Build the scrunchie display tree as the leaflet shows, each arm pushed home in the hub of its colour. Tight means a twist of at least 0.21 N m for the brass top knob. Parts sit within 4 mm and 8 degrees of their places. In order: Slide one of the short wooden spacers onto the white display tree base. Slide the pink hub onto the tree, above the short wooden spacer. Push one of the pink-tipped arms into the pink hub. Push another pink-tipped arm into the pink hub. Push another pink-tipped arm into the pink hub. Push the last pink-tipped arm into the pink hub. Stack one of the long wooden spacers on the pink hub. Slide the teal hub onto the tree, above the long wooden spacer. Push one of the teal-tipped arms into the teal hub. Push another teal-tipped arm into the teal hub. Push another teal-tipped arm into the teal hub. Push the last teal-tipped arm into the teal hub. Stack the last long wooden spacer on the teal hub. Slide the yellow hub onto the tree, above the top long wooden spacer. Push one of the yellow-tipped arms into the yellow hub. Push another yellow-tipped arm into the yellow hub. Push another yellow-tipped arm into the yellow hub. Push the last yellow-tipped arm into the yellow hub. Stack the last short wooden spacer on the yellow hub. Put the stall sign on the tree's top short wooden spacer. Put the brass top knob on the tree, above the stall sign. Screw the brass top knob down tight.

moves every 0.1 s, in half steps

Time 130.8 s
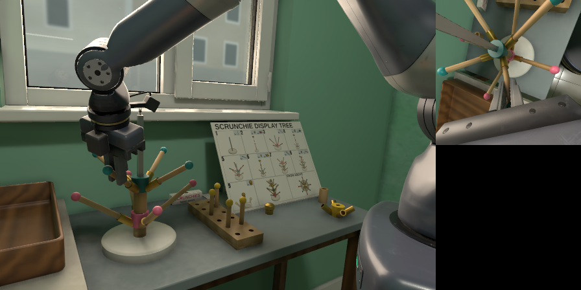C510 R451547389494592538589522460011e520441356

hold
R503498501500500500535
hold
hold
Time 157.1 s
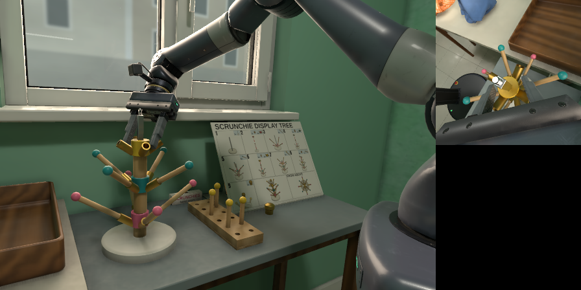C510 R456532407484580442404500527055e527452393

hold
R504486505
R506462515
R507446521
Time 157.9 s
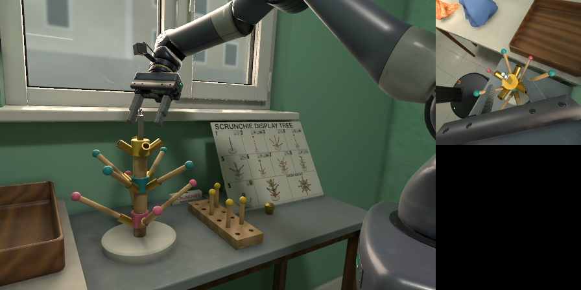C510 R458520411484580442404500527058e529449393

hold
hold
R513510510502502495469
R528524525506508484500
R547540543510520469500
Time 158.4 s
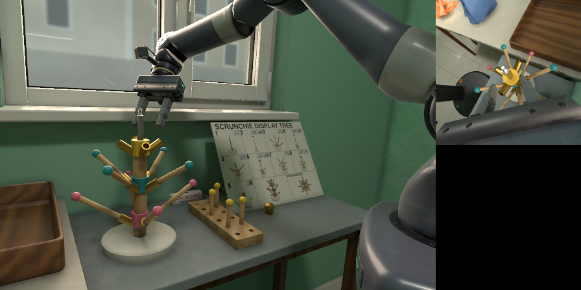C510 R460523414486582444405504529044e530450394

R562550556517528455500
R570554563523536448500
R570552563528540444500
R569548561532542444500
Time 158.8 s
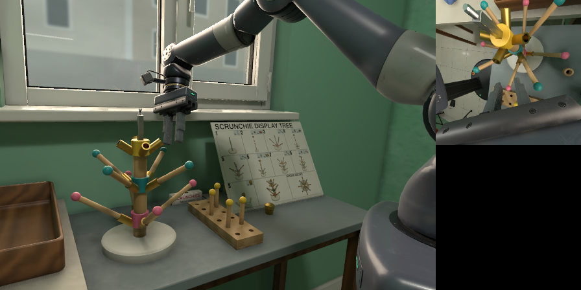C510 R474534427506591458422530555027e530453397

R563546559537544446500
R563546558541544449500
R563548558544544450500
R563552558546544456500
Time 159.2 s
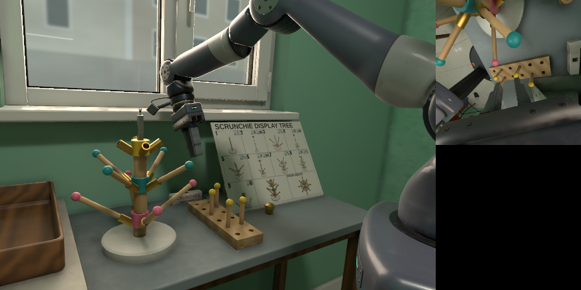C510 R487545440531593479459533585027e527459400

R563554559549542458500
R563560558549538463500
R555564550543530470500
R536554532530520480500
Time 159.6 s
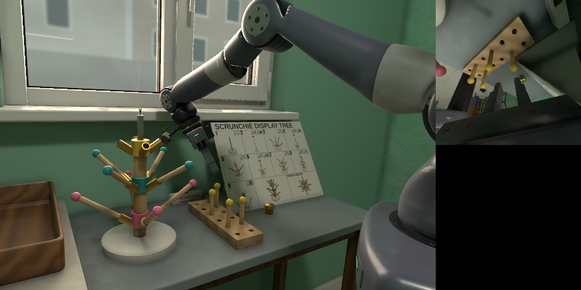C510 R500558452553585497492508599027e524468403

R518538516519512489500
R506520504
hold
R502500499500500500500
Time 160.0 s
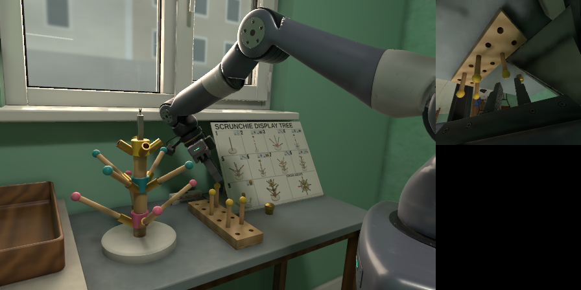C510 R502563455557582501498500600027e523472404

R502498499
R502502499
R501516497
R500536500
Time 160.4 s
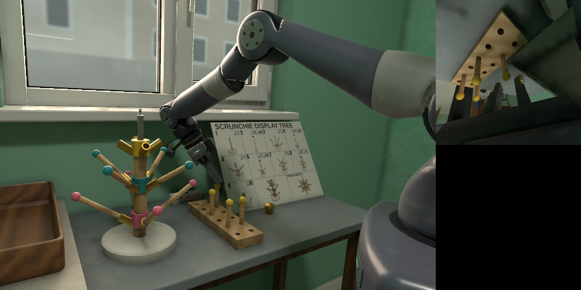C510 R502566455557582501498500600027e523473404

R500556500
R502566499
R502556499
R502538499
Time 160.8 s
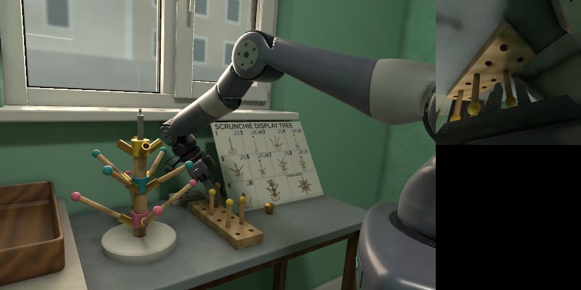C510 R502578455557582501498500600027e521482406

R502518499
hold
hold
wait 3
R499498498
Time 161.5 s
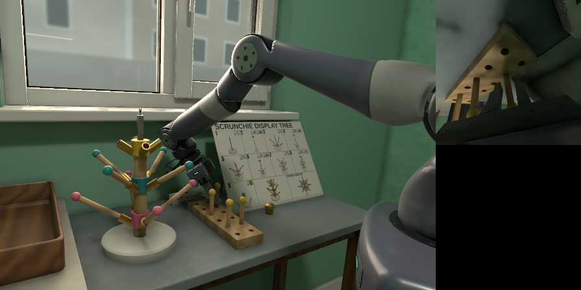C510 R502580455557582501498500600027e521484406

hold
hold
hold
R502498499500500500473
hold
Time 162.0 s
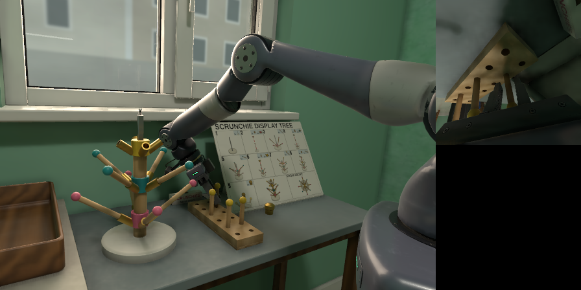C510 R502580455557582501498500600025e520484406

hold
hold
hold
hold
R502492499
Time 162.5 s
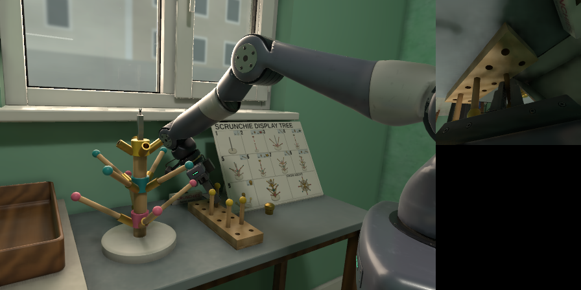C510 R502580455557582501498500600011e520484406

R502478499
R499462498499498503500
R498450496498498505500
R494434487495496513500
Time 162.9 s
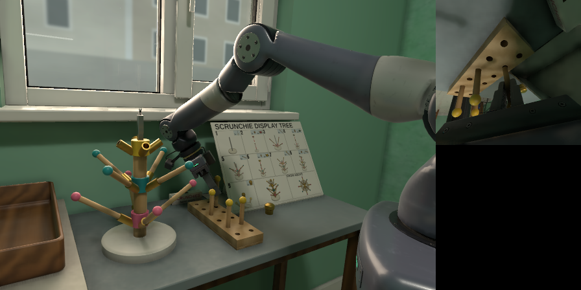C510 R502573454555583501497501600011e522478405

R486416473487490525500
R478406460482484539500
R468402448482480547500
R463402442482476554500
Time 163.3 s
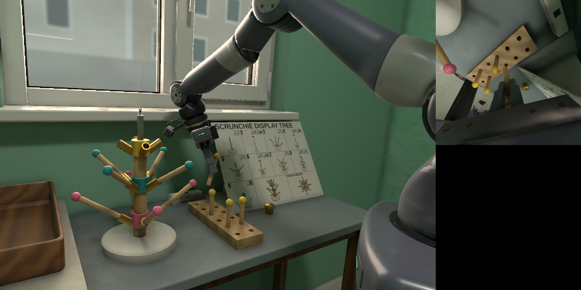C510 R497554446532595497484509598011e530454399

R459402437482474558500
R456406434484474557500
R451408430488474556500
R450418430490478551500
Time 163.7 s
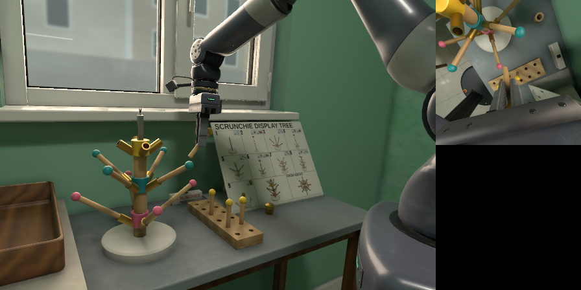C510 R489536434497599489464509593011e544433387

R449434435494482542500
R454460446495488528500
R463482462497494517500
R478498481500496509500
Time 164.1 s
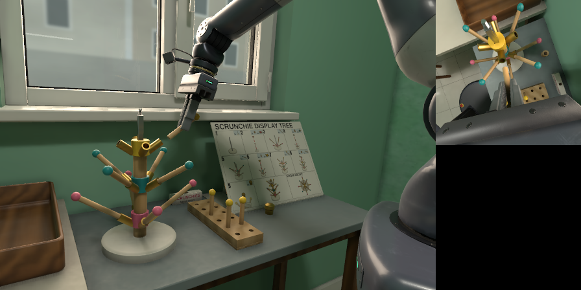C510 R478523421471594483452501588011e549427380

R492502492500498504500
hold
hold
hold
hold
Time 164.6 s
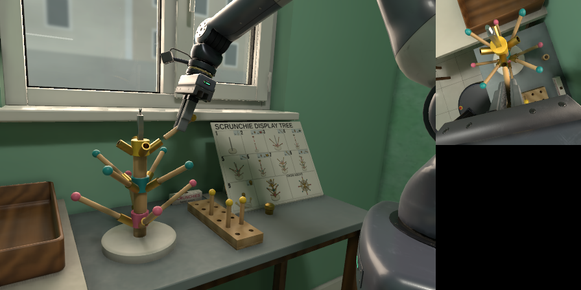C510 R476524420469594483451500587011e549427380

R496504495
R490508493
R488510492501500502500
R488512492
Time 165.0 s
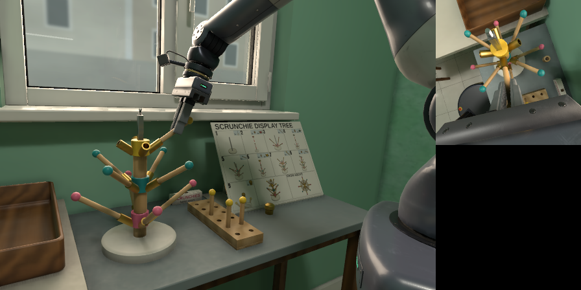C510 R474526418469594483451499587011e547428380

R486512489
R484514488
R479516487
R478518486
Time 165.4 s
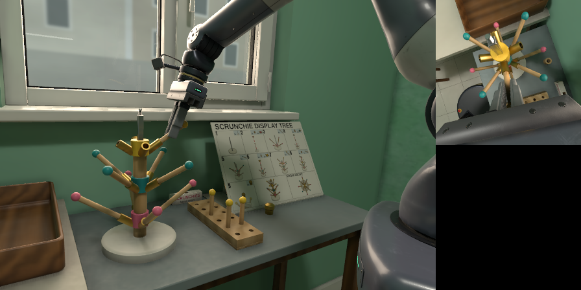C510 R471528417469594484451499587011e545429380

R484514489
hold
R498502496
R502498499
